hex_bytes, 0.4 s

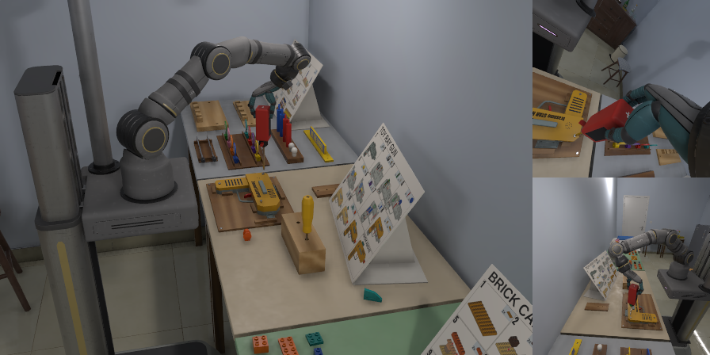R -17 650 1670, 0 100 -1, -96 0 28, 36, tips 11 13 104, 20 61 106, 5 62 105. Base. Camera 901, 0 46 89, 100 1 0

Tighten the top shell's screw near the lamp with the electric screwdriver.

7638747988047FBC42BF0800800800800800800800800800800800800
